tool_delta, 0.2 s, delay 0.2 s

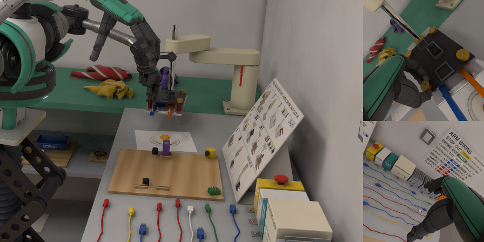R -94 257 1175, 0 100 0, 100 0 -7, 96, tips 15 -12 123, 21 106 124, 4 106 125, -13 107 122, -28 104 102. L -64 583 2076, -1 100 0, -24 0 -97, 16, tips 16 -31 124, 23 -62 124, 6 -63 125, -10 -40 59, -21 -40 54. Base. Camera 713, 2 31 95, 100 -8 0

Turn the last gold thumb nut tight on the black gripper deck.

R500500500t500500500i500500500m500500500r500500500l500500500 L500500499501500584485t499485496i499507498m500508498r499498496l500499497 B500500500
